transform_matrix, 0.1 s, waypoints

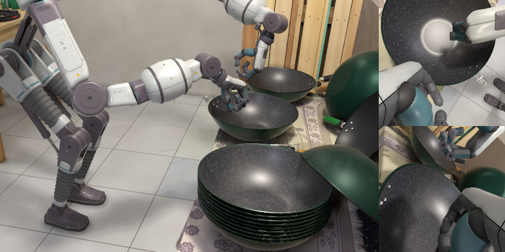R 788 10 652, 30 -13 -94, 63 77 9, 0, tips 24 47 133, 28 69 136, 9 55 84. L 742 226 754, -84 21 -50, -41 36 84, 2, tips 24 -42 133, 27 -74 136, 9 -54 93. Base. Camera 923 -1478 1347, -20 87 -46, 97 23 2
right matrix: -0.719 0.627 0.300 0.788 0.620 0.773 -0.133 0.010 -0.316 0.091 -0.945 0.652; gripper: 0.000; thumb: 0.024 0.047 0.133; index: 0.028 0.069 0.136; middle: 0.009 0.055 0.084
left matrix: -0.355 -0.413 -0.839 0.742 -0.909 0.364 0.205 0.226 0.220 0.835 -0.504 0.754; gripper: 0.002; thumb: 0.024 -0.042 0.133; index: 0.027 -0.074 0.136; middle: 0.009 -0.054 0.093
base: 0.000 0.000 0.000

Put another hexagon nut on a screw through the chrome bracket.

right matrix: -0.662 0.587 0.466 0.733 0.552 0.803 -0.227 -0.006 -0.507 0.107 -0.855 0.688; gripper: 0.001; thumb: 0.024 0.051 0.131; index: 0.028 0.065 0.133; middle: 0.009 0.055 0.082
left matrix: -0.353 -0.410 -0.841 0.741 -0.908 0.367 0.202 0.225 0.226 0.835 -0.502 0.754; gripper: 0.001; index: 0.027 -0.073 0.135; middle: 0.008 -0.055 0.093
